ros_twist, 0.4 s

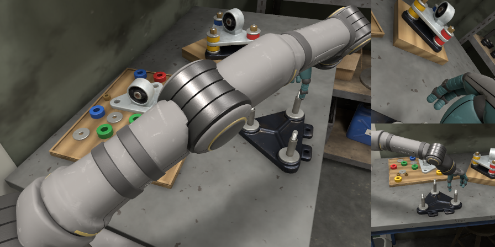R 629 -234 105, 1 0 -100, 92 38 1, 50, tips 13 8 105, 20 71 105, 5 71 105. Base. Camera 12 -246 516, 66 34 -67, 41 -91 -6

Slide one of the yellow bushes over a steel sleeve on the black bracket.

twist: {linear: {x: -0.023, y: 0.215, z: -0.028}, angular: {x: 0.00, y: 0.00, z: 0.00}}
gripper: {position: 0.051}
thumb: {thumb_x: 0.000, thumb_y: 0.000, thumb_z: 0.000}
index: {index_x: 0.000, index_y: 0.000, index_z: 0.000}
middle: {middle_x: 0.000, middle_y: 0.000, middle_z: 0.000}
cmd_vel: {linear: {x: 0.000, y: 0.000}, angular: {z: 0.000}}
